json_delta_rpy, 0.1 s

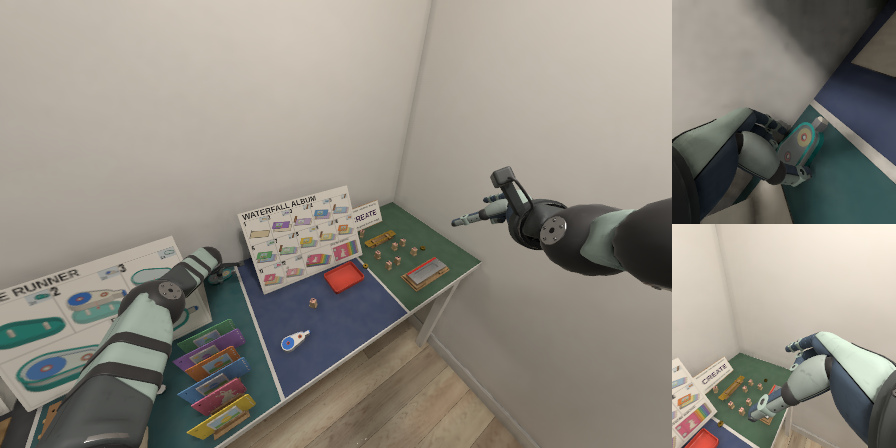R 494 -237 464, 65 40 -64, 61 -79 12, 61, tips 13 -11 103, 13 89 104, 5 37 63, -9 34 56. L 659 472 26, -1 12 -99, -82 -57 -6, 37, tips 13 -5 104, 13 -74 105, 5 -37 62, -9 -34 56. Base. Camera 140 4 707, 78 4 -63, 5 -100 0

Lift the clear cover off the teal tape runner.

{"right": {"grip": 0.76}, "left": {"position": {"x": 0.4, "y": 0.1, "z": -0.6}}}
